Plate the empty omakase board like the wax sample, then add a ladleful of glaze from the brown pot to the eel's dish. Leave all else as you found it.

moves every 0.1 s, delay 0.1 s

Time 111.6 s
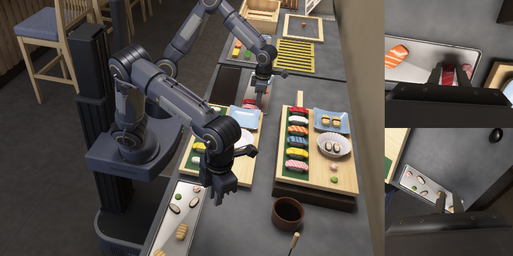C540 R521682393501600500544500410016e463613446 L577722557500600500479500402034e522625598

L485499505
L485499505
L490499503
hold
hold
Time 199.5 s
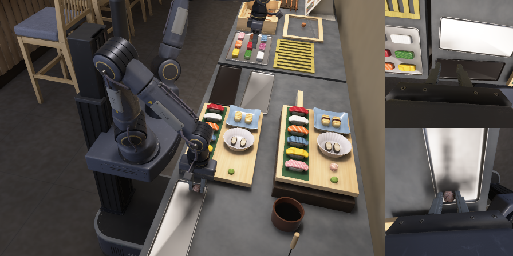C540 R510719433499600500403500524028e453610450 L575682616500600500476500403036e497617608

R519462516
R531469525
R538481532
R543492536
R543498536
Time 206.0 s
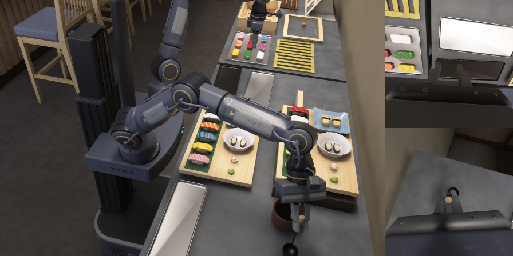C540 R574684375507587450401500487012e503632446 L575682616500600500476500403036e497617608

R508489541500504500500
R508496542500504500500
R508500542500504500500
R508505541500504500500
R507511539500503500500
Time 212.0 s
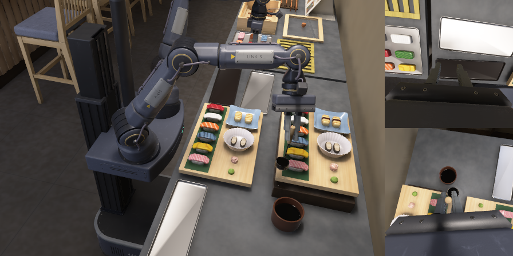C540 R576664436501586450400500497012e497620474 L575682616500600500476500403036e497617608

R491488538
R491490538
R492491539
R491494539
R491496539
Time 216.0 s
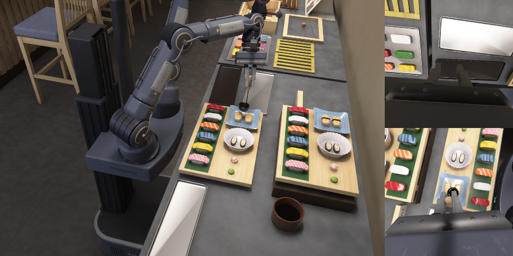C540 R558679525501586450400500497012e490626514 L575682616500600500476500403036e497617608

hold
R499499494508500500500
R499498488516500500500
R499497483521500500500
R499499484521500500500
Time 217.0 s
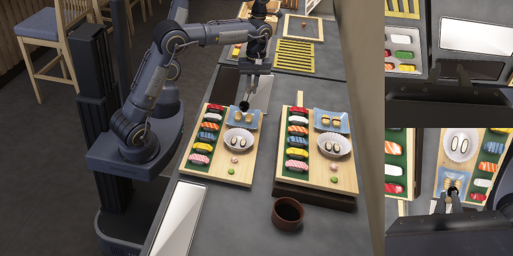C540 R559680515500600493400500497012e486615490 L575682616500600500476500403036e497617608

R499505485520500500500
R499506486520500500500
R499508485520500501500
R499509486520500501500
R499509486520500500500
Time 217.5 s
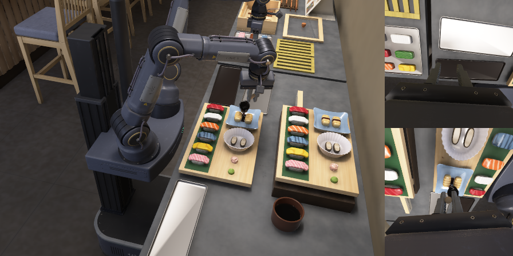C540 R559683508499596529400500497012e484613473 L575682616500600500476500403036e497617608

R499509487520500500500
R499510487520500500500
R499510489520500500500
R499510489520500500500
R499511490521500501500
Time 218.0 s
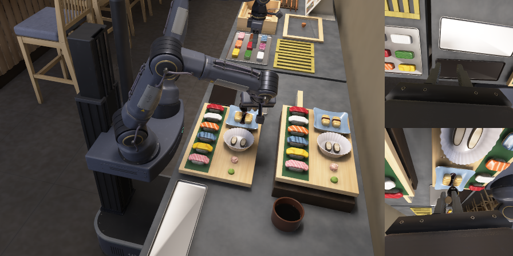C540 R559689501499580560400501497012e486615460 L575682616500600500476500403036e497617608

R499512491520500501500
R499513493520500501500
R499513493520500500500
R499513494520500500500
R498513495519500500500
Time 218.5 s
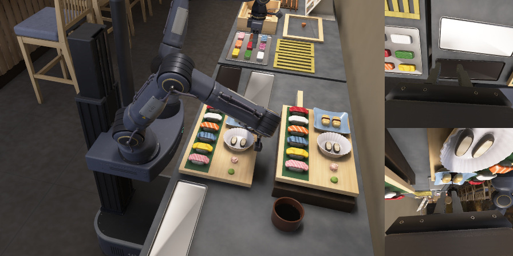C540 R559695497498553584400500498012e493623450 L575682616500600500476500403036e497617608

R499508497512500500500
hold
hold
hold
hold
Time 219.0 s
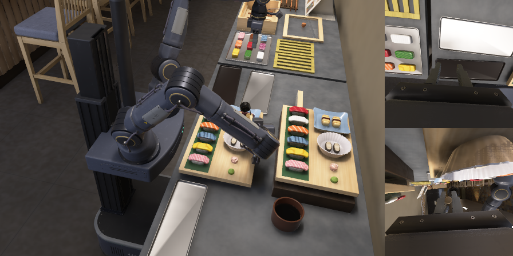C540 R559699496498538593400500498012e498628445 L575682616500600500476500403036e497617608

hold
hold
hold
hold
hold
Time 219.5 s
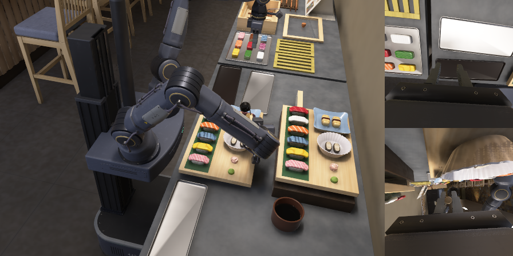C540 R559699496498538593400500498012e498628445 L575682616500600500476500403036e497617608

hold
hold
R498494502493500500500
R498488503485500500500
R498484505480500499500
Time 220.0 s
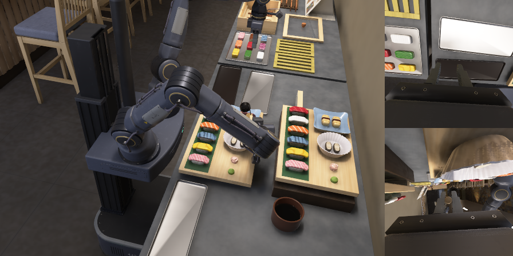C540 R559698496498541591400500498012e497627446 L575682616500600500476500403036e497617608

R499485506479500499500
R499486507480500500500
R499486508480500500500
R499487508480500499500
R499488509480500499500
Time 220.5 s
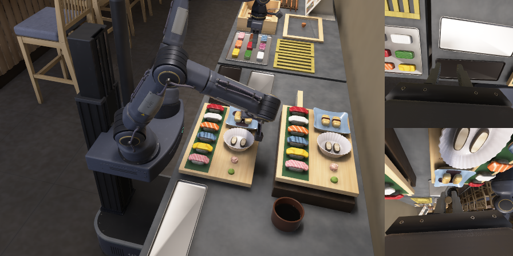C540 R559691500498570571400500498012e488618456 L575682616500600500476500403036e497617608

R499488510480500500500
R499489511481500500500
R499489511480500499500
R498489512480500499500
R498489513480500500500
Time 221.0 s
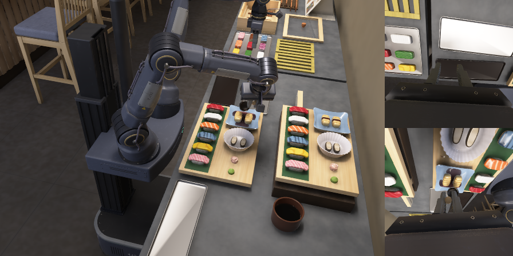C540 R559685505499591542400500497012e484614467 L575682616500600500476500403036e497617608

R498491513481500500500
R499492513481500500500
R499493513480500499500
R499494514480500499500
R498494514480500499500
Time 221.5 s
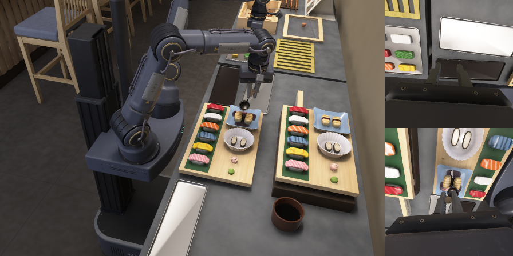C540 R559681512500600508400500498012e485614481 L575682616500600500476500403036e497617608

R498495515480500500500
R498497514480500500500
R498498514480500500500
R498499514480500499500
R498500514480500499500
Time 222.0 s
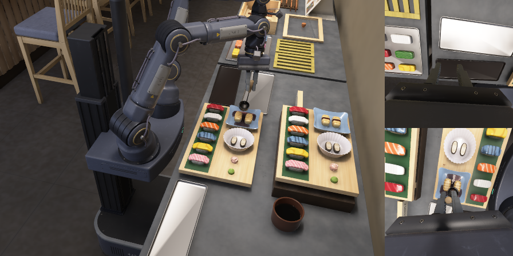C540 R558679519500596473400500498012e488619500 L575682616500600500476500403036e497617608

R499501513481499500500
R499500508488500500500
R499500502496500500500
hold
hold
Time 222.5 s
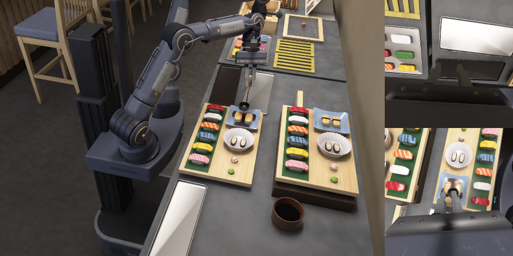C540 R558679525501586450400500498012e491626513 L575682616500600500476500403036e497617608

hold
hold
hold
hold
hold
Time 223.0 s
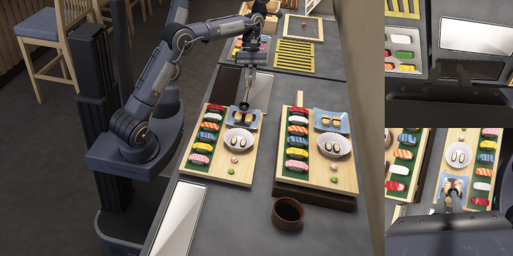C540 R558679525501587450400500497012e491626513 L575682616500600500476500403036e497617608

hold
hold
R500498486
R501496471500499500500
R502494455
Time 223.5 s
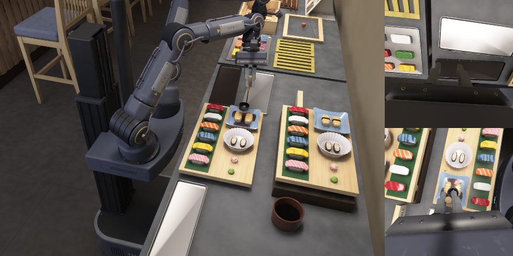C540 R559679523501587450400500497012e490625512 L575682616500600500476500403036e497617608

R503493446500499500500
R504494441500499500500
R505495440500498499500
R504495440
R504495442500498500500
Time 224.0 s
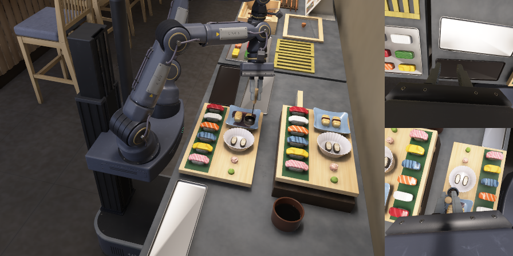C540 R561677497502587450400500495012e487617498 L575682616500600500476500403036e497617608

R504496441
R505498440499499500500
R504498440499499500500
R504499441500498500500
R504499441
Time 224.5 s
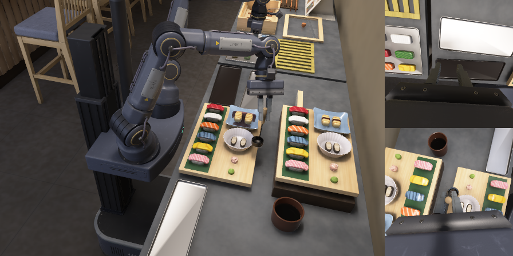C540 R564676467503586450400499492012e485614484 L575682616500600500476500403036e497617608

R504499441500498499500
R504499441
R504499441500498500500
R504499441
R504499441499498500500
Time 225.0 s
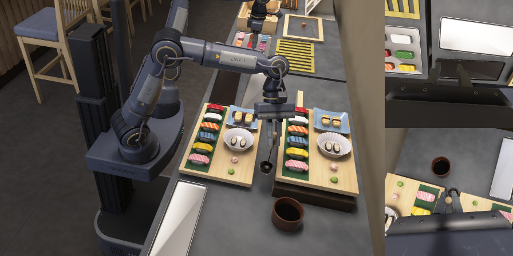C540 R567676437505587451401500489012e486614472 L575682616500600500476500403036e497617608

R504499441
R504499441500498499500
R504500441
R505500442
R505502441499499500500
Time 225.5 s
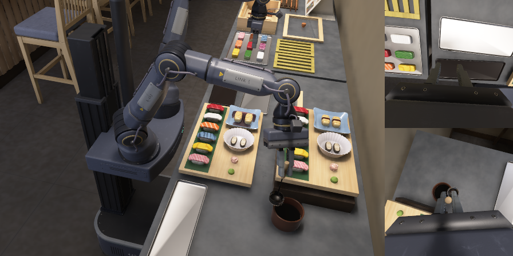C540 R569676407506587451401500487012e491618461 L575682616500600500476500403036e497617608

R504506442499498500500
R503513443
R504520449500498499500
R503531460
R502537474500498499500
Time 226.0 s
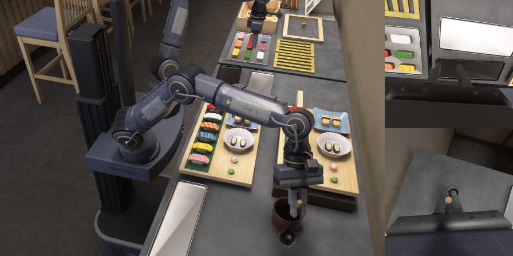C540 R572681378507587451401499484012e501629448 L575682616500600500476500403036e497617608

R500538488
R499531496
R499522500
R499515501499500500528
R499508501
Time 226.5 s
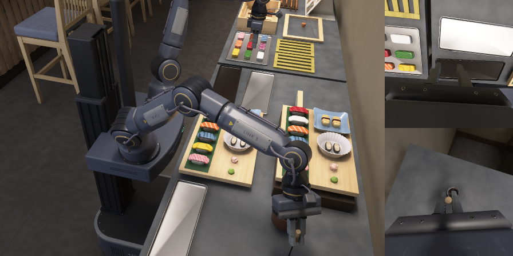C540 R573698371509587451402500483012e504634443 L575682616500600500476500403036e497617608

R499502501500500500500
hold
hold
hold
hold
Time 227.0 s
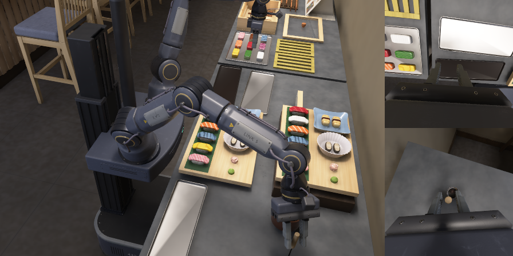C540 R573700371509587451402500483037e504634444 L575682616500600500476500403036e497617608

hold
hold
hold
R498487507
R496474514
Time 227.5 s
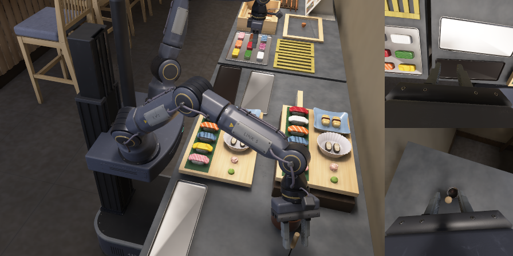C540 R573700371509587451402500483040e504634444 L575682616500600500476500403036e497617608

R493461521
R488458523
R476459521
R463463517500500500520
R457469513
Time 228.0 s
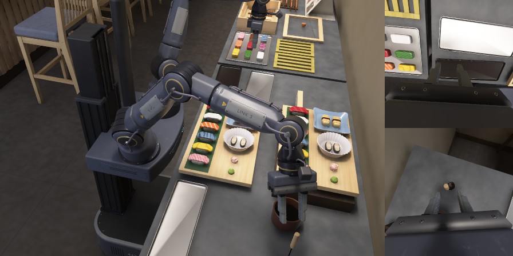C540 R568683380509586450402500483040e495624450 L575682616500600500476500403036e497617608

R456473511
R460477509
R468482506
R481489504
R492496501
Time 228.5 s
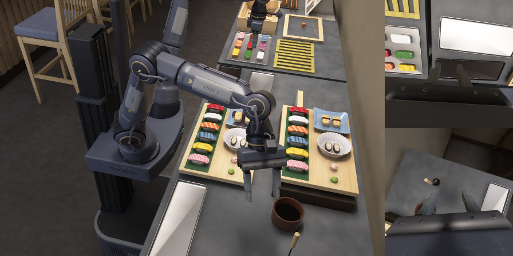C540 R548669386509586450402500482060e474613452 L575682616500600500476500403036e497617608

hold
hold
hold
hold
hold
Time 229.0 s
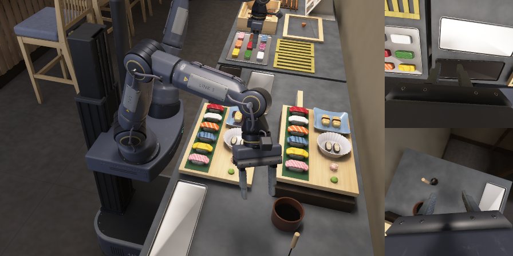C540 R546669386509586450402500482060e472613452 L575682616500600500476500403036e497617608

hold
hold
hold
hold
hold
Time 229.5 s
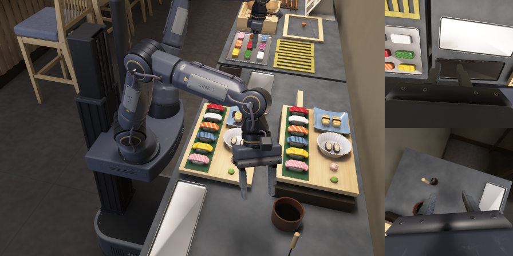C540 R546669386509586451402500483060e472613452 L575682616500600500476500403036e497617608

hold
hold
hold
hold
hold
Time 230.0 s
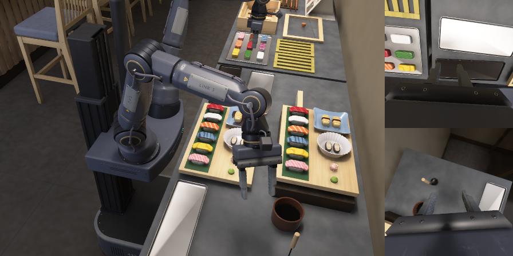C540 R546669386509586451402500483060e472613452 L575682616500600500476500403036e497617608

hold
hold
hold
hold
hold
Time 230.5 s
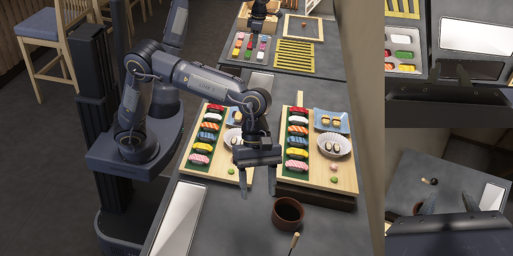C540 R546669386509586451402500483060e472613452 L575682616500600500476500403036e497617608

done
